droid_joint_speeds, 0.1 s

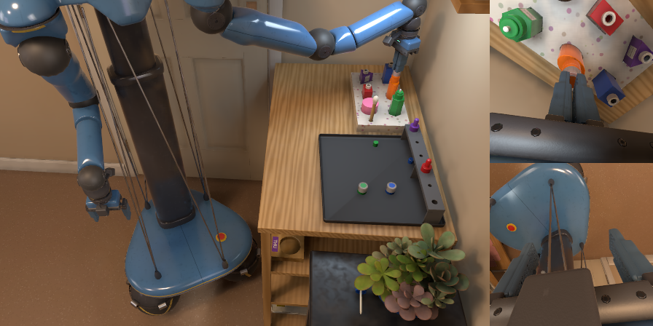R joints 8 -42 128 0 -94 12, 147 -225 727, -14 2 -99, -35 -94 3, 94. L joints 83 57 52 0 -109 6, 160 847 980, 0 0 -100, -100 2 0, 8. Torso joints 637. Base. Camera 1098 -107 1821, -65 25 -72, 40 91 -5

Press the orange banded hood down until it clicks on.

[0.00, 0.00, 0.00, 0.00, 0.01, 0.00, 0.00, 0.00, 0.01, 0.01, 0.00, -0.02, 0.00, 0.61, 0.001, 0.000, 0.000, 0.00]
